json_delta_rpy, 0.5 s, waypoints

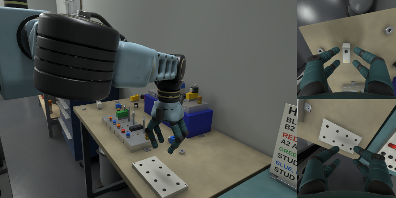R 297 -403 991, 0 0 -100, 27 -96 0, 32, tips 19 -24 131, 19 24 131, -19 24 131, -19 -24 131. L 481 333 919, 0 0 -100, 94 -34 0, 32, tips 19 24 130, 19 -24 131, -19 -24 131, -19 24 131. Base. Camera -93 -752 1288, 64 71 -30, 74 -67 2

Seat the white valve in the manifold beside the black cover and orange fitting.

{"right": {"position": {"x": -0.1, "y": 0.2, "z": 0.1}, "thumb": {"thumb_x": 0.0, "thumb_y": -0.1, "thumb_z": 0.0}, "index": {"index_x": 0.0, "index_y": -0.4, "index_z": -0.1}, "middle": {"middle_x": 0.0, "middle_y": -0.4, "middle_z": -0.1}, "ring": {"ring_x": 0.0, "ring_y": -0.1, "ring_z": -0.1}}, "left": {"position": {"x": -0.7, "y": -1.4, "z": -25.6}, "rotation": {"roll": -0.1, "pitch": 0.0, "yaw": 0.3}, "thumb": {"thumb_x": 0.0, "thumb_y": -0.8, "thumb_z": -0.1}, "index": {"index_x": 0.0, "index_y": 0.2, "index_z": -0.1}, "middle": {"middle_x": 0.0, "middle_y": 0.5, "middle_z": -0.1}, "ring": {"ring_x": 0.0, "ring_y": -0.5, "ring_z": -0.1}}, "base": {"forward": 0.0, "left": -0.1, "turn_left": 0.0}}
